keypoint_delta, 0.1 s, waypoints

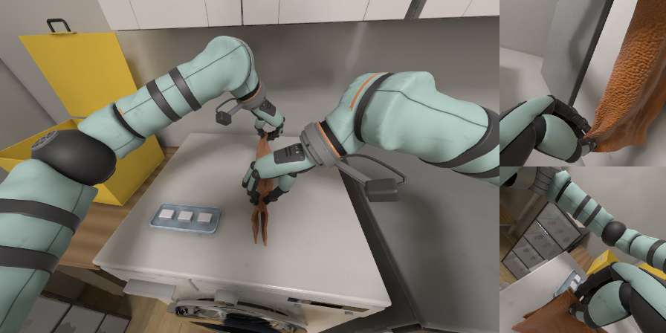R 16 235 182, -20 98 2, -98 -20 8, 3, tips 14 34 103, 18 51 105, 4 49 104. L 35 236 393, -13 89 44, -98 -18 8, 3, tips 13 -33 103, 18 -50 104, 4 -49 105. Base. Head 6 24. Camera 470, -2 66 75, 100 3 0

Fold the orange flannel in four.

R507515498478497503487496502t500512495i498489495m500496499 L503514500494497500485497501t501487495i499509497m499503499 B500500500 E495500
